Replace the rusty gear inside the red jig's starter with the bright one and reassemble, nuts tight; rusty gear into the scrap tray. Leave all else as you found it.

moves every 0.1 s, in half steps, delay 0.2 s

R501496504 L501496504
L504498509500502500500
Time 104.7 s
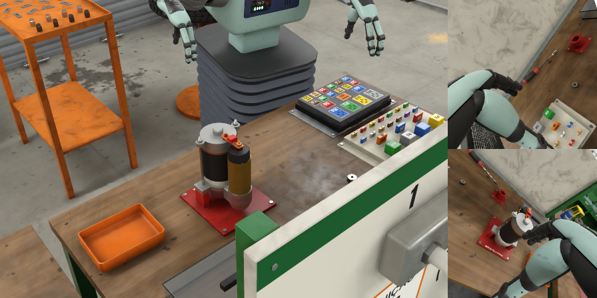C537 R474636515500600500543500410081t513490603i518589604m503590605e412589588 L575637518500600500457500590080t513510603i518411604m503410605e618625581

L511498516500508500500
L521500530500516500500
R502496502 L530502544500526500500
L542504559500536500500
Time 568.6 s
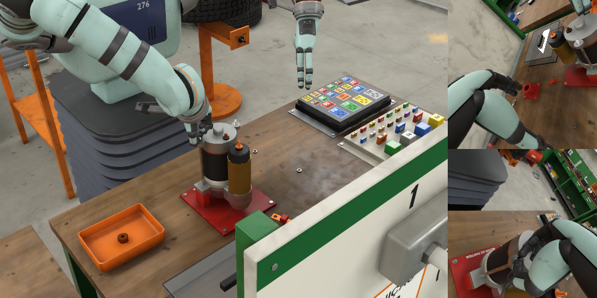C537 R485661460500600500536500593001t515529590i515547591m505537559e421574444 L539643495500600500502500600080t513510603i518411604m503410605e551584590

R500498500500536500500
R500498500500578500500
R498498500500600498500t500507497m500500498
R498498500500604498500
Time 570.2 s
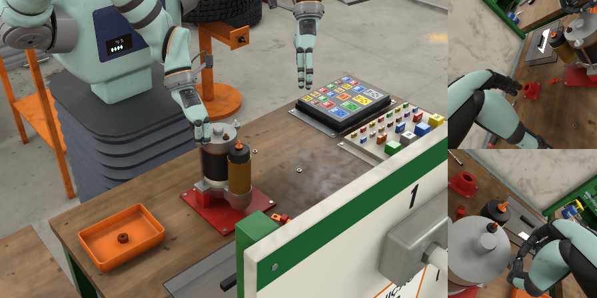C537 R484661459500600500509500400001t515528590i517546591m505538553e437558475 L539643496500600500502500600080t513510603i518411604m503410605e551584590

R499500504502570500500t500503499i499497499
R499500504500528500500t500499500i500501500
R500500502i500501500
Rt500497500i500502500
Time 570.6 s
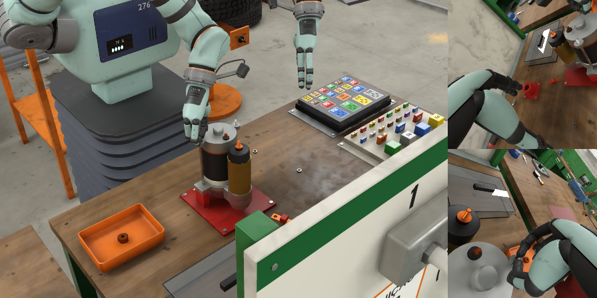C537 R484661459499600500459500409001t515528590i517546592m505538553e444561481 L540643495500600500502500600080t513510603i518411604m503410605e551584590

Rt500497500i500503500
Ri500503500
Rt501500500i500503500
R498498500500496498500t500501500i499503500m500499504
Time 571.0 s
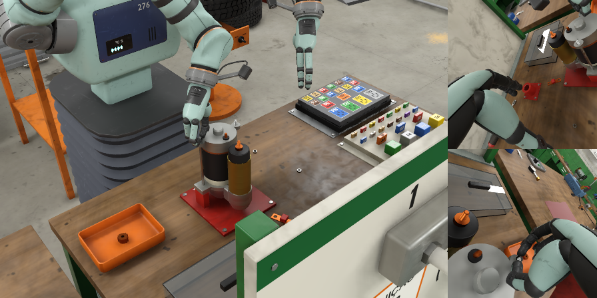C537 R484661459500600499459499409005t515526590i517548592m505538553e444561481 L539642496500600500502500600080t513510603i518411604m503410605e551584590

R498496502500464498500m500498506
R498494502500424500500i498502500m500499506
R496496501500400500500m500500505
R496496501500396500500m500501504e444488432
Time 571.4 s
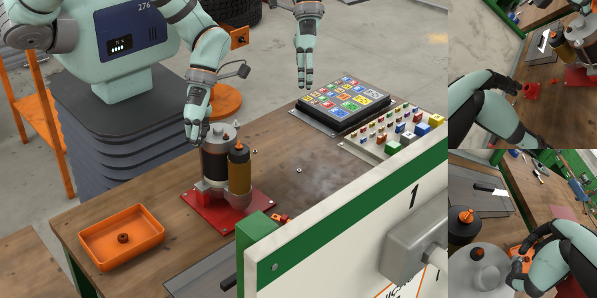C537 R484661459500600500477500403005t515526590i516552592m505536557e441559479 L540643495500600500502500600080t513510603i518411604m503410605e551584590

R498498502502396500500e432506399
R498498500502394500500m500500502e416530376
R498498498500396498500
R498498498500396498500
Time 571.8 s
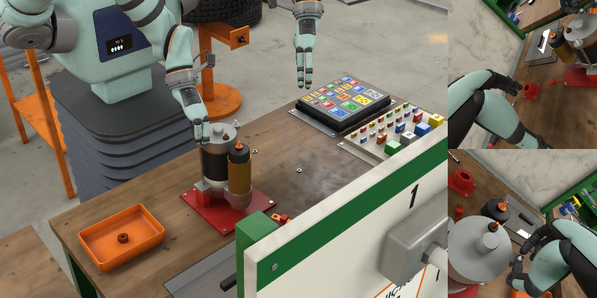C537 R484660460499600500553501415006t515526590i515553592m505537561e426559460 L539642496500600500502500600080t513510603i518411604m503410605e551584590

R498496498500394498500e429526444
R498498500500396498500
R500498500500396498500
R502496500500394498500e540476538
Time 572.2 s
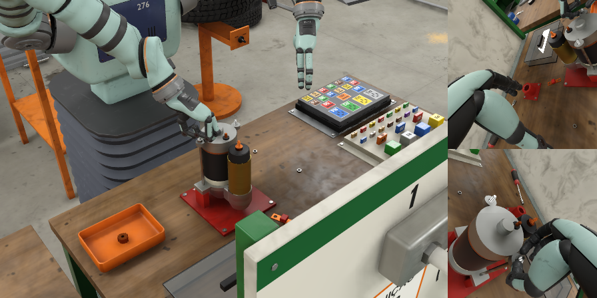C537 R484661459499600500598501478006t515526590i515553592m505536562e411564447 L539643495500600500502500600080t513510603i518411604m503410605e551584590

R502496498500394498500
R500498500500396500500e538526495
R498498500502396502500e519554463
R494500499500398502500i500498500e515570452
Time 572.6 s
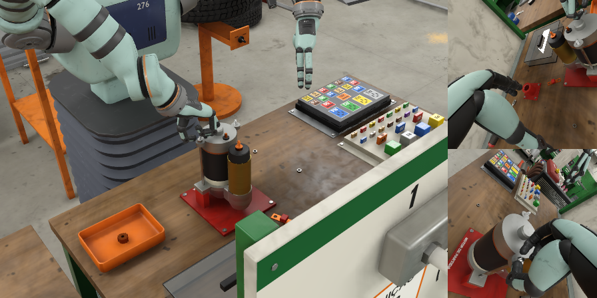C537 R485661460501600500584499555006t515526590i515553592m505536562e419563451 L539643496500600500502500600080t513510603i518411604m503410605e551584590

R494500497500430500500i500495500e511554465
R498498502500470500500t499500500e503528482
Ri500495500
Rt500501500i500499499
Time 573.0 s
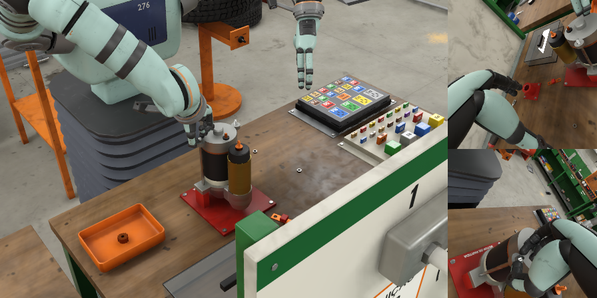C537 R485661459500600500537500593005t515526590i515550592m505536562e421574444 L539643495500600500502500600080t513510603i518411604m503410605e551584590

Rt501505499i501497498m500500499
Rt501508497i501494496m500500497
Rt501508497
Ri501495498m500500497
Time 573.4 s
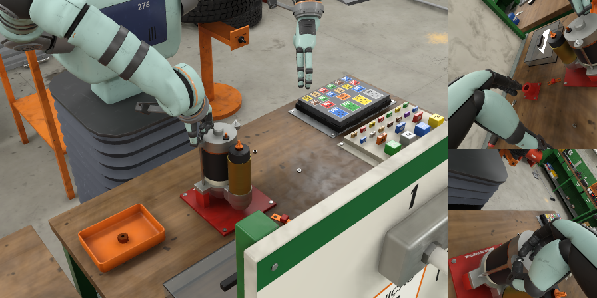C537 R485661460500600500536500593001t515528590i516547591m505536562e421574444 L539642496500600500502500600080t513510603i518411604m503410605e551584590

Ri501494497m500500497
hold
R498498502500510500500t500508496i501493496m500500497
R498498500500548500500
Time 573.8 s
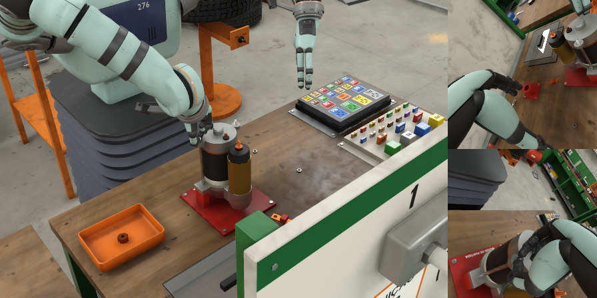C537 R485661460500600500536500593001t515528590i516547591m506536558e421574444 L539643495500600500502500600080t513510603i518411604m503410605e551584590

R498498500500586500500
R498498500500602500500i501493497m500500498
R498498500500606500500
R498498500500606500500
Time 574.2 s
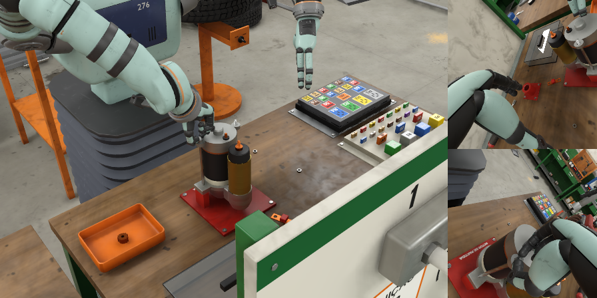C537 R485661459500600500573500569001t515528590i516547591m506536555e415567446 L539643495500600500502500600080t513510603i518411604m503410605e551584590

R498498500500606500500m500501499
R498498500500606500500
R496498499500606500500
R496498499500606500500e550488546
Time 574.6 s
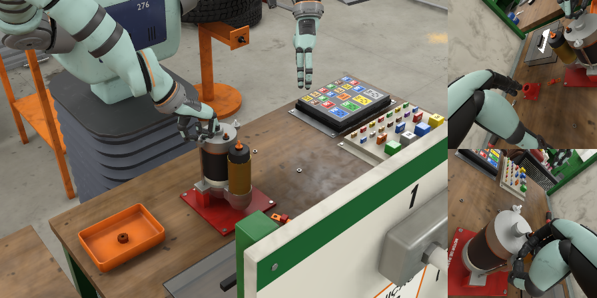C537 R485661459500600500600500496001t514528590i515547592m506537554e417559455 L539643495500600500502500600080t513510603i518411604m503410605e551584590

R496500499500606500500e548506527
R496500499500606500500e550518516
R496500501500606500500e560512536
R496500501500606500500
